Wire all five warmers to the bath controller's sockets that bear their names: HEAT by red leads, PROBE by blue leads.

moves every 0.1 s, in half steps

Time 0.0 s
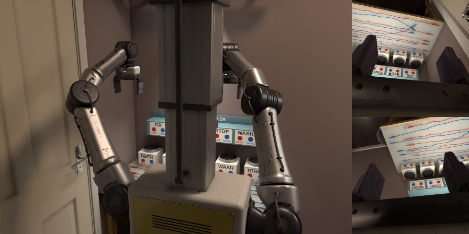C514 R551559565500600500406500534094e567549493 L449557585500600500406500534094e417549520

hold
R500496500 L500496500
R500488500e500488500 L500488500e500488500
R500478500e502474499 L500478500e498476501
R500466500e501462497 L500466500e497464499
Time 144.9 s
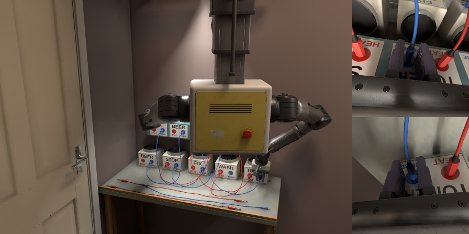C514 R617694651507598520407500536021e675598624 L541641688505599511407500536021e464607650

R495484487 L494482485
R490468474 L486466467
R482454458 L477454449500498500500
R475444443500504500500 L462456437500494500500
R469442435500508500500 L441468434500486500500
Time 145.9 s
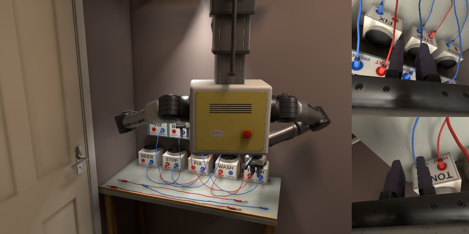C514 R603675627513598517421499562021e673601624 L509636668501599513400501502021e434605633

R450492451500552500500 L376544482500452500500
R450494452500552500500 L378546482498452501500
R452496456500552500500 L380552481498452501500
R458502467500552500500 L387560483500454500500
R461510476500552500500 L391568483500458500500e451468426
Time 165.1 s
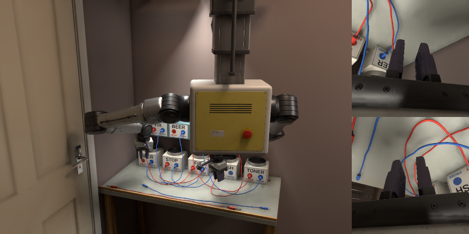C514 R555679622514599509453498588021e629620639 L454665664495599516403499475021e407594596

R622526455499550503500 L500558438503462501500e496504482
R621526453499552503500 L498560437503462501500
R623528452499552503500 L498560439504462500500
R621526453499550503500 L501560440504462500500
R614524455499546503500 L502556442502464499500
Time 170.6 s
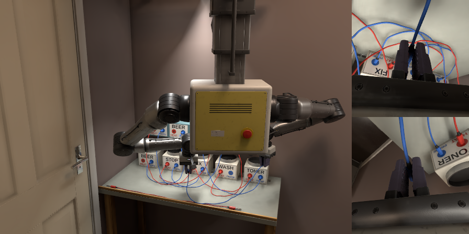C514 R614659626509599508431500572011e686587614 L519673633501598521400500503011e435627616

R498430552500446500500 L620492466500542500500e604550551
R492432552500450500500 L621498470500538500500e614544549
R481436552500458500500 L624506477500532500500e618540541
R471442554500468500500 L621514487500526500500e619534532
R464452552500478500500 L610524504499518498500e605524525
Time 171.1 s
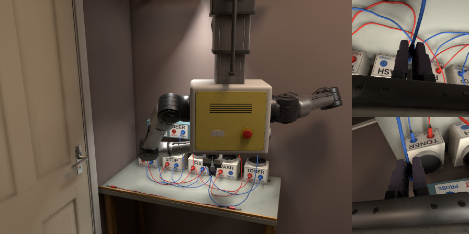C514 R610642639505599511409500542011e685573619 L551675627506598520405499532011e464638627

R461466549500484500500 L595534524499512498500
R462482546500490500500 L572546550
R467494542 L555552567500504500500
R473502538 L543550576
R481506535 L536544578
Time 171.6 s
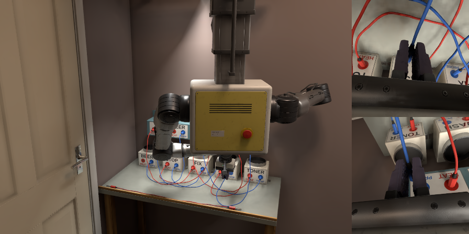C514 R601639651505599511407501536011e676570628 L568687642507598519407499537011e482640631

R493508533 L530536574e532488516
R500508530 L527528571e532486518
R503508526 L524520566
R504508522 L521518556
R502506516 L515512541
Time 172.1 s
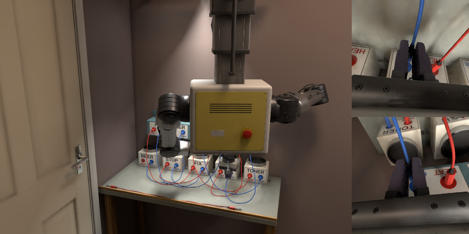C514 R601641658505599511407500536011e674571630 L574693658507598519407500537011e491637635

R502504512 L510508526
R500502506 L505504513
hold
hold
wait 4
R501500502 L501500502
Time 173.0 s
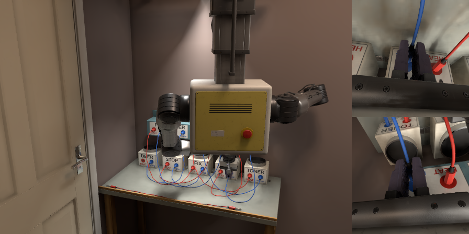C514 R602642659505599511407500536011e674571631 L575694661507598519407500537011e493637636

R501500504 L502500506
R503500507 L503498507500498500500
R503500509 L505498509
R503500509501500502500 L505500509
R503500509 L504500511
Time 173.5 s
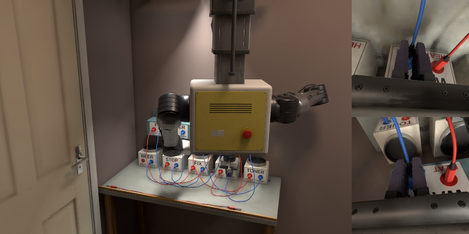C514 R602642661504599511407500536011e674571630 L576694663507598519407500536011e494636636

R503500509e500492500 L504500511
R503498509 L504498511502500499500
R504498511 L504498511
R507498514502500499500 L504496516
R508498516504500499500 L504496518
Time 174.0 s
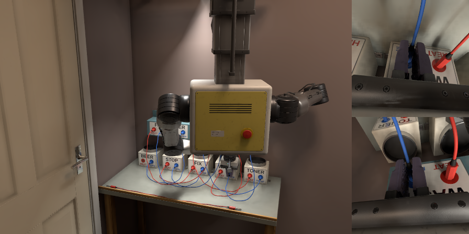C514 R603642662504599511407499536011e674570630 L577694665507598519407500536011e495636637

R508498516 L504494518504500499500
R507496519 L505494519
R508496521 L507492523
R511496524506500498500 L508492527
R512496526 L509490529506500498500
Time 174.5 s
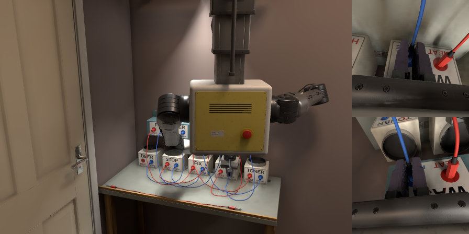C514 R603642663504599511406499535011e674570630 L577694666507598519407500536011e496635637

R512494527 L507490531
R512494527506502498500 L508488533507498497500
R514492531 L510488537
R514492533 L510486539
R515492535 L511486541509500497500
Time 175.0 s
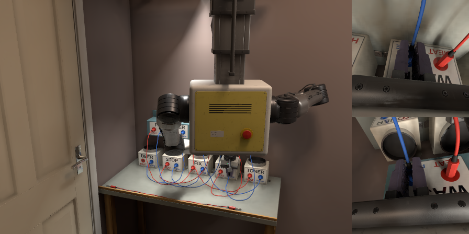C514 R603642664504599511406499535011e674569630 L578694666507598519407500536011e497635637

hold
hold
R508496516504500499500 L505492519504500499500
R501500502502500499510 L501498502500500500511e489502500
R500500500500500500500 L499498498
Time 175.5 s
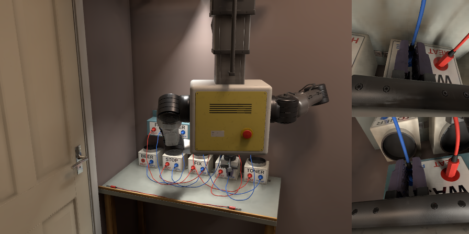C514 R603642664503599511406499535011e674570630 L578694666507598519407500536011e496635637

R500500500
hold
hold
hold
hold
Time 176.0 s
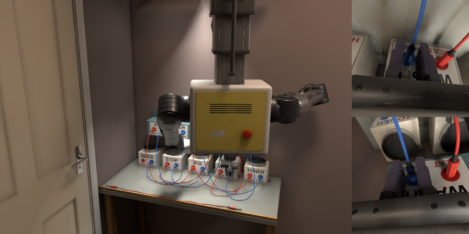C514 R603642664503599511406499535021e674570630 L578693666508598520407500536022e496635637

hold
L499500498
R499494496 L497494493
R497488491 L493486486
R496480482 L486474467
R495474474 L478464446
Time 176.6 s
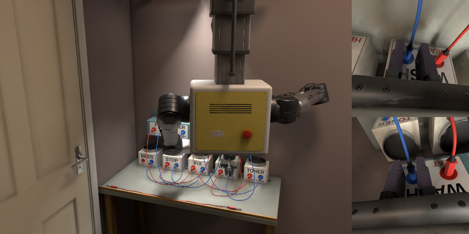C514 R603639662503599511406499535021e675569630 L576690662508598520407500536022e493635637

R495470463 L471460421
R494472455 L462460405
R496478448500502500500 L456462393e452512480
R495486446500504500500 L451464392500498500500e454512479
R494498449500510500500 L439468405498494501500
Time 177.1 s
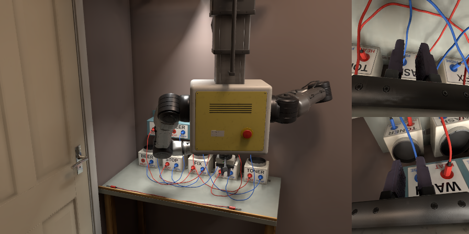C514 R601633650503599512407499537021e677566627 L566680638508598520407500536022e481638633

R494512451500518500500e496508501 L426470423498488501500
R491526452500524500500e493514509 L406474448498480501500e420502468
R491534452497528499500 L391480470500472500500e402490462
R490538455498532501500 L377486490501464502500e388478457
R490544455500532500500 L374496500501462502500e384476453
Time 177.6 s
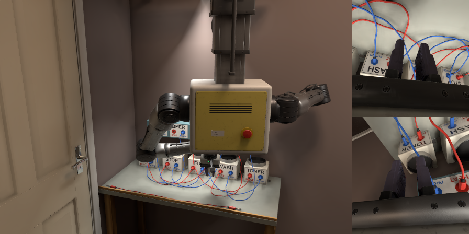C514 R599640638506599510417499556021e675571629 L541674626504598521401500516022e458638624

R486542456500532500500 L375502508498460501500e383464450
R480542458500534500500 L374506517498458501500e385454445
R475544460500536500500 L374510522500456500500e391444442
R473546463500538500500 L375510521500456500500e399438442
R471550464499538498500 L374512522500456500500e407432441
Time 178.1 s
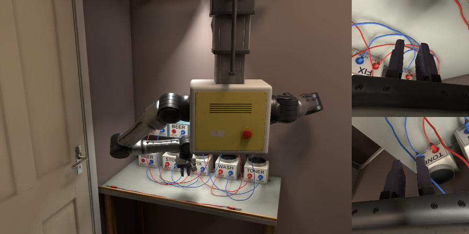C514 R594651627509599508439499579021e668584634 L508675630496598520403500478022e429625609

R467550463500538500500 L374510522500458500500e416426442
R467548463500538500500 L375512519500458500500e426422444
R467548463500538500500 L376512516500458500500
R470548464500538500500 L379516513500460500500
R467548463498538501500 L380518511500464500500
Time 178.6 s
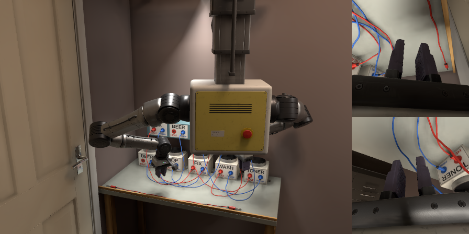C514 R586664617511599504470499595021e658602636 L475679635489598517418500443022e410606595

R468550465500538500500 L382520505501466502500
R467550468500538500500 L384522503501466502500
R467550470500538500500 L383524501500468500500
R468550471500538500500 L386524502500468500500
R467552474500538500500 L386522502500468500500
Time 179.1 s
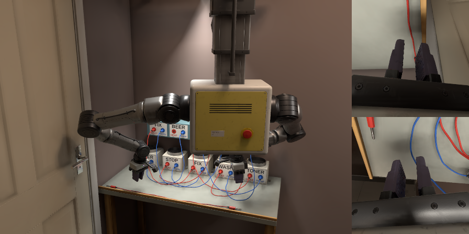C514 R577677609512599500504500600021e649619632 L444684636484598513439500421022e403591585

R467552476500538500500 L387522501500468500500
R470548477500534500500 L394520501500470500500
R473542480500530500500 L404520501500474500500
R480532486500522500500 L430514501500480500500
R486522492500516500500 L455508500500486500500
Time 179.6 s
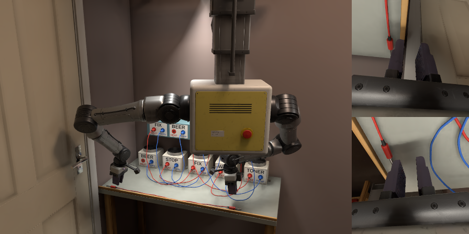C514 R570689603512599496533500595021e643631626 L418690636481598508460500408022e402585582

L481504501
L494502500
hold
R500500500
R499502498 L501500502
R497508493 L498504511
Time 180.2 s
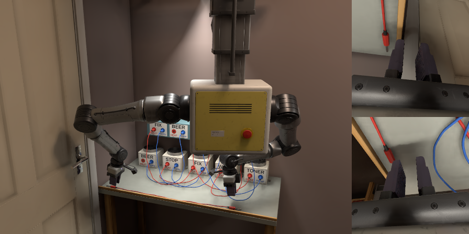C514 R569690603512599495536500593021e642633625 L416690636481598508463500407022e402585582

R496514482 L496510525
R491526471501500502500 L493516543
R489534464 L491522557501498502500
R488538462 L491532555e516546532
R490536467 L492540541
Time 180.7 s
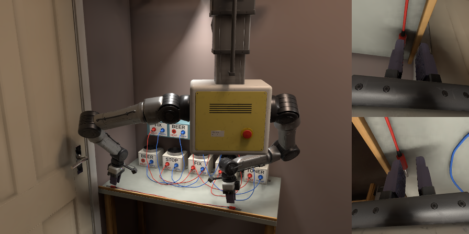C514 R567697596511599496536500593021e639638620 L414695647480598507464500407022e404594587

R492532479e486514490 L493540526
R497528491 L497536510
R499520498 L498526501
R502512499 L500516500
R500506500 L500508500
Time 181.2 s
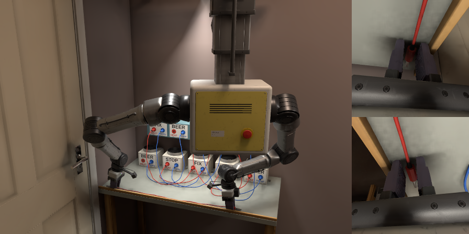C514 R566704593511599496536500593021e637641618 L413703650480598508464500407022e407600591

hold
hold
R500500500500500500479 L499500498500500500479
L500500500
hold
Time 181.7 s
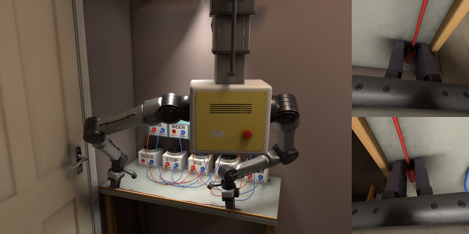C514 R566704593511599496536500593014e637641618 L413704650480598508464500407022e407601591

hold
hold
hold
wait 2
R498492501 L500492500
R495482504 L502482499
